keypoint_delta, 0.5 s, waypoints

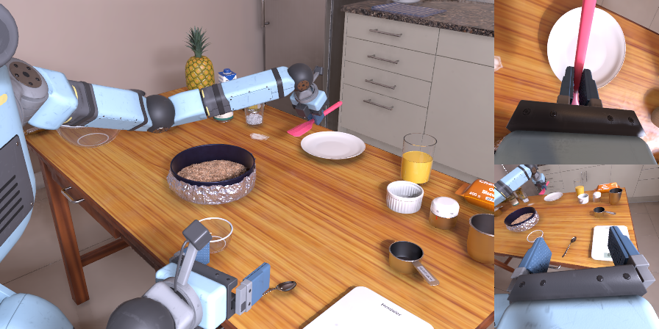R -34 454 564, 57 12 81, 82 -2 -57, 94. L 192 579 1407, 34 85 40, 76 0 -65, 13. Camera 1461, -1 46 89, 100 2 0

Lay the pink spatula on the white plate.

R500500500 L560563530488507492509507478
